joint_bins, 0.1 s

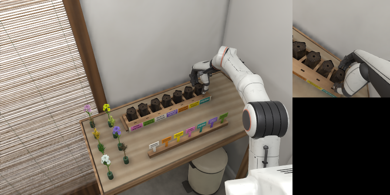R joints 20 24 80 8 51 -49, 744 -165 81, -1 1 -100, 100 7 -1, 56, tips 22 28 177, 34 105 178, 9 104 178, -14 58 89, -31 56 81. Torso joints 341. Base. Camera -79 356 918, 70 -19 -68, -33 -94 -8

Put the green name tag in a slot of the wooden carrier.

128 125 124 124 136 128 102 128 129 128 128 128 128 128 128 128 128 128 128 128 128 128 128 128 128 128
